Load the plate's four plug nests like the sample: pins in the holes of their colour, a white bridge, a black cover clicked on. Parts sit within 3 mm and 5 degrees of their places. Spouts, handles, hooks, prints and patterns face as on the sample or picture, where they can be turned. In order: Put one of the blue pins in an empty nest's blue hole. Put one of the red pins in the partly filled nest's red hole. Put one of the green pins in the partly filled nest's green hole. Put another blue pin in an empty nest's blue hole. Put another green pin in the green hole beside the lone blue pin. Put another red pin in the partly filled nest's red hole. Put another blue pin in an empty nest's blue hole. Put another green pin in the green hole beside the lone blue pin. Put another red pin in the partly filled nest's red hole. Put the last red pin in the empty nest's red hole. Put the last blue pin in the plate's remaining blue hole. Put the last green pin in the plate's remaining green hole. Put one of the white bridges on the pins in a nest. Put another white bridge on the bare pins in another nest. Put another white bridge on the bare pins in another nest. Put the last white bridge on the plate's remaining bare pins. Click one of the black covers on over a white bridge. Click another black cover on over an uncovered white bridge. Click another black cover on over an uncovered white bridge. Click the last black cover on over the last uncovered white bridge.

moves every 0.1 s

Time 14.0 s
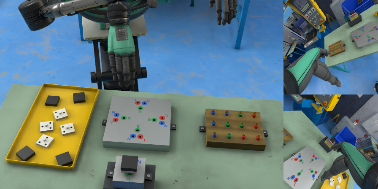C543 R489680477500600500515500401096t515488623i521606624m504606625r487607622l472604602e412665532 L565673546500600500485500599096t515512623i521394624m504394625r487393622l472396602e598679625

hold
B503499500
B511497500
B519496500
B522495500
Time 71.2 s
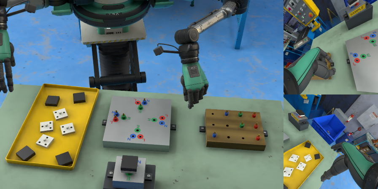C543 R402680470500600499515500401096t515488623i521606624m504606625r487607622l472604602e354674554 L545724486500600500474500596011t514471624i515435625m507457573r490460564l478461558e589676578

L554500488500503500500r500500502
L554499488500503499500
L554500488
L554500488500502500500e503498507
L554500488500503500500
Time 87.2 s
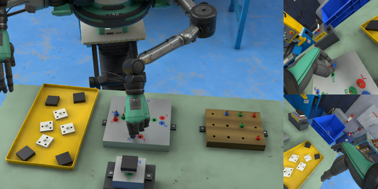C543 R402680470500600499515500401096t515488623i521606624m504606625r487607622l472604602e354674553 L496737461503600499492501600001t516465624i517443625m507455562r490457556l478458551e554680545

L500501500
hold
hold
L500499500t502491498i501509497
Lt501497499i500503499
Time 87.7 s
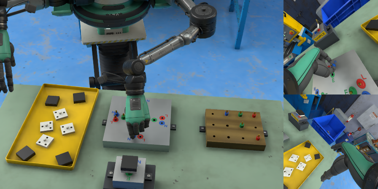C543 R402680470500600499515500401096t515488623i521606624m504606625r487607622l472604602e354674553 L496737461503600499492502600001t516465624i516443625m507455562r490457556l478458551e554680545

L500498500t500501500i500499500
L500497501i500499500
L500492501t500502500i500498500
L502486501t500502500i500498500e502491501
L507477501501500501500t500505500i500494500m500500501r500501501l500500501e506487503
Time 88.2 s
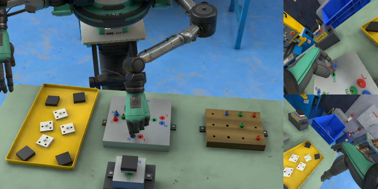C543 R402680470500600500515500401096t515488623i521606624m504606625r487607622l472604602e354674553 L496734461503600499492502600005t516468624i516440626m507455562r490457556l478458551e554679545

L516472502501500502500i499494500m500501505r500502504l500501504e514487507
L532475504501499502500i499495500m500501504l500501503e524491513
L547484506t499502500m500501507r500501507l501502505e533494519
L555492507501499501500l501500503e535497523
L557499507501499500500r500501504l500500503e534501525
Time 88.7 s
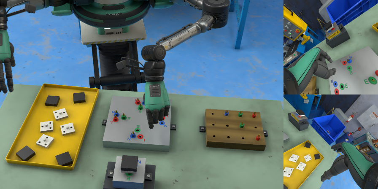C543 R402681470500600500515500401096t515488623i521606624m504606625r487607622l472604602e354674554 L513725464500600500490500600012t515472624i515434626m507457570r490459563l478460556e567674552

L557499507500498500500m499499503r500500502l500500502e532501527
L556501508m499500502r500500502e529502526
L556499508m500500502e526502526
L556500507501499500500m500500502l501500501e523502526
L557499507501498500500m500500502e519501524
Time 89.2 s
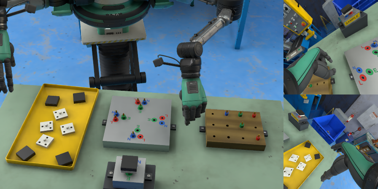C543 R402680470500600499515500401096t515488623i521606624m504606625r487607622l472604602e354674554 L542724468500600500488500599013t515473624i515434626m506456573r490459566l478460558e581675566

L557500507e518502526
L556500508500498500500l500501501e516502524
L556501507e514502523
L555500507500498500500e511502519
L554501506e509502518
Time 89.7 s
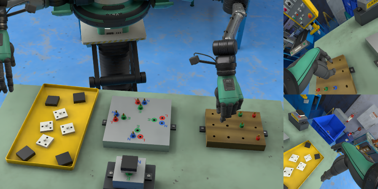C543 R402680470500600499515500401096t515488623i521606624m504606625r487607622l472604602e354674554 L571725472500600500485500599013t515473624i515434626m506457574r490459566l478461560e589676578

L549507507500499500500e507503514
L542514506500499499500
L527522504
L513525501500499500500
L504523500
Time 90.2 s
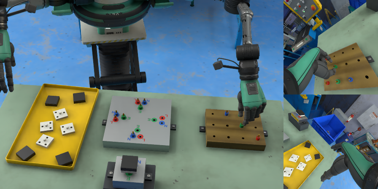C543 R402680470500600499515500401096t515488623i521606624m504606625r487607622l472604602e354674554 L589733475500600500483500599013t515473624i515434626m506457574r490459566l478461560e591679583

L500517500
L499509500
hold
L500500500
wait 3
L500500500
L500501500t500498500i500503500
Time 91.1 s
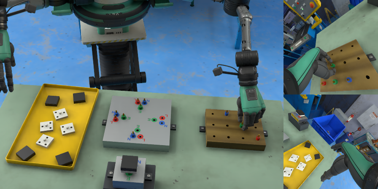C543 R402680470500600499515500401096t515488623i521606624m504606625r487607622l472604602e354674554 L589737475500600500483500599013t515473624i515434626m506457574r490459566l478461560e591681582

Lt500496500i500505500
Lt500496500i500506500
L500500501t500496500i500506500
Lt500496500i501506500
Li501506500
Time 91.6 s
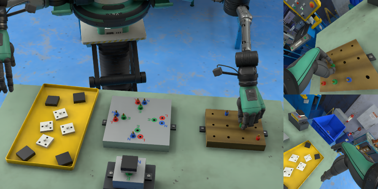C543 R402680470500600499515500401096t515488623i521606624m504606625r487607622l472604602e354674554 L589738475500600500483500599004t515468624i516441626m506456574r490459566l478461560e591681583

Lt500496500i500501499
Lt500498499i500506498
Lt500493498i501510497m500500498r500500498l501499498
Lt501490496i502514495m500500497r500500497
L500499500m500500497l501499497
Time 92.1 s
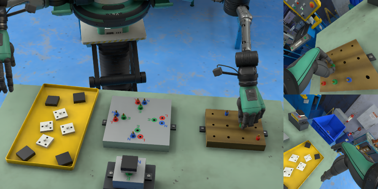C543 R402680470500600500515500401096t515488623i521606624m504606625r487607622l472604602e354674554 L589738475500600500483500599002t515466624i516442626m506456573r490459564l479460558e591681583

L500494500t501490497m500500497r500500497
L500487501i502511496m500500497r500500497l501500498
L500480501m500500497l500500498
L499476501m500500497r500500497l500500498
L493473500
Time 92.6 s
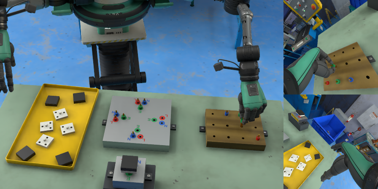C543 R402680470500600499515500401096t515488623i521606624m504606625r487607622l472604602e354674554 L589731475500600500483500599002t515467624i516443625m506456568r490460560l479460555e591679583

L485473500t502489497m500500497r500499497l500499498
L470477498500498500500e497490493
L456484497501497500500m500500497r500499498l500499498e495491490
L447492497500497499500e493494486
L444497497500497499500m500499498r500499498l500499498e491497483
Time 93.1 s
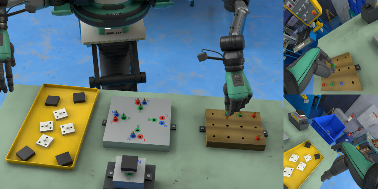C543 R402680470500600500515500401096t515488623i521606624m504606625r487607622l472604602e354674554 L572722474500600501480499598003t515467624i516443625m506456565r490459557l478459552e589675579

L444499497500497500500e489497481
L445500497500497500500e486497477
L445500497500497500500e483497474
L444500497500497500500e482497475
L444499497500497501500e478498472
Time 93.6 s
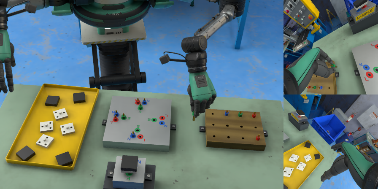C543 R402681470500600500515500401096t515488623i521606624m504606625r487607622l472604602e354674554 L544722472500600501474500597003t515467624i516443625m506455564r490458556l478458551e582674567

L444499497500497501500e475497472
L445500497500497500500e472496472
L445500497500497500500
L445501498500497500500
L447503498500497500500
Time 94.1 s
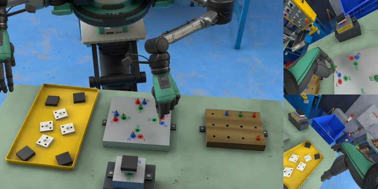C543 R402680470500600499515500401096t515488623i521606624m504606625r487607622l472604602e354674554 L515722469500600501469499595003t515467624i516443625m506455564r490458556l478458551e568673553

L454508497
L463514498500498500500e473503484
L478516499
L491514500
L499508500
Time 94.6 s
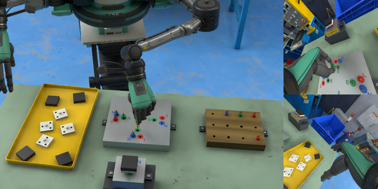C543 R401680470500600500515500401096t515488623i521606624m504606625r487607622l472604602e354674554 L499728468500600501466499594003t515467624i516443625m506455564r490458556l478458551e556675546

hold
hold
L500500500
hold
L500500500
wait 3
L500501500
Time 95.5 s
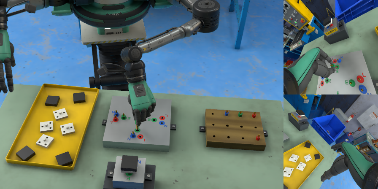C543 R402680470500600499515500401096t515488623i521606624m504606625r487607622l472604602e354674554 L499729468500600501467499594003t515467624i516443625m506455564r490458556l478458551e556675546

L500502499
L500504500
L500505500
L501506500
L501506500
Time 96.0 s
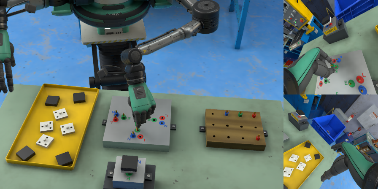C543 R402680470500600499515500401096t515488623i521606624m504606625r487607622l472604602e354674554 L499731468500600501467499594003t515467624i516443625m506455564r490458556l478458551e556676546

L500506500
L500506500
L500505500
L500505500
L500505500
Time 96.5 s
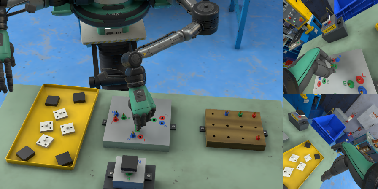C543 R402680470500600499515500401096t515488623i521606624m504606625r487607622l472604602e354674554 L499734468500600501467499594003t515467624i516443625m506455564r490458556l478458551e556678546

L500506501
L500506500
L500505500
hold
hold
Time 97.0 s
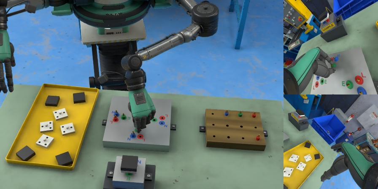C543 R402680470500600499515500401096t515488623i521606624m504606625r487607622l472604602e354674554 L499737468500600501467499594003t515467624i516443625m506455564r490458556l478458551e556679546

Lt502488496i501510497m500500499r500499500
hold
Lt501493498i501506498
Lt500499500i501502499m500500501r500501500
L500499500t499502500i500500499m500500501
